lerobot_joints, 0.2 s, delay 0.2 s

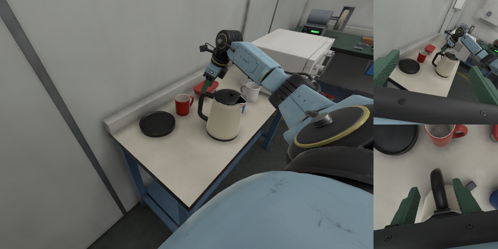R joints 34 63 -10 67 -113 88 -29, 468 -614 217, 31 7 -95, 24 -97 0, 53. L joints 41 32 -17 136 -101 61 11, 375 49 490, 34 -93 -11, -92 -36 17, 110. Torso joints 387. Camera 78 -61 606, 50 -54 -67, -74 -68 0
{"right_j1.pos": 33.9, "right_j2.pos": 62.9, "right_j3.pos": -10.0, "right_j4.pos": 67.4, "right_j5.pos": -112.6, "right_j6.pos": 87.7, "right_j7.pos": -29.0, "right_grip.pos": 48, "left_j1.pos": 40.7, "left_j2.pos": 32.2, "left_j3.pos": -17.1, "left_j4.pos": 136.2, "left_j5.pos": -101.1, "left_j6.pos": 60.7, "left_j7.pos": 11.5, "left_grip.pos": 100, "t1.pos": 387.2}

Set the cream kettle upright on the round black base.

{"right_j1.pos": 34.6, "right_j2.pos": 60.4, "right_j3.pos": -11.9, "right_j4.pos": 63.6, "right_j5.pos": -114.1, "right_j6.pos": 84.6, "right_j7.pos": -31.2, "right_grip.pos": 48, "left_j1.pos": 40.7, "left_j2.pos": 32.2, "left_j3.pos": -17.1, "left_j4.pos": 136.2, "left_j5.pos": -101.1, "left_j6.pos": 60.7, "left_j7.pos": 11.5, "left_grip.pos": 100, "t1.pos": 387.2}
